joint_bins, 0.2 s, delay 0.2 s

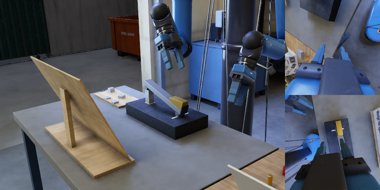R joints -10 -5 138 24 -111 -48, 395 -73 216, 25 44 -86, 93 -35 10, 48. L joints -11 -25 133 0 -80 -89, 370 158 104, 46 -9 -88, -87 16 -47, 48. Torso joints 779. Base. Camera 1398 504 494, -76 -56 -32, -58 81 -5

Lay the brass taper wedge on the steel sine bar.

129 127 130 129 127 127 129 128 128 128 128 128 128 130 128 128 128 128
